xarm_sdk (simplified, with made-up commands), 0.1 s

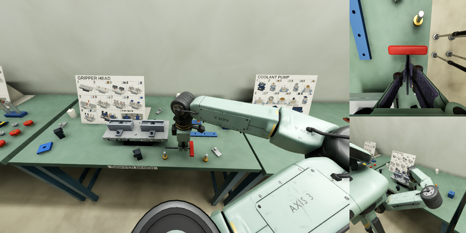R 566 -30 66, 0 -4 -100, -100 3 0, 5. Base. Head 1 41. Camera 240 2 538, 76 2 -65, 2 -100 0
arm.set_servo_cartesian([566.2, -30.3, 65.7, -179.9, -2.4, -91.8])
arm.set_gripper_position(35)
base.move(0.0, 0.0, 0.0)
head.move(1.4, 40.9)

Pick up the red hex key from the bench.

arm.set_servo_cartesian([578.6, -49.0, 78.7, -179.8, -7.9, -85.8])
arm.set_gripper_position(0)
base.move(0.2, 0.2, 0.0)
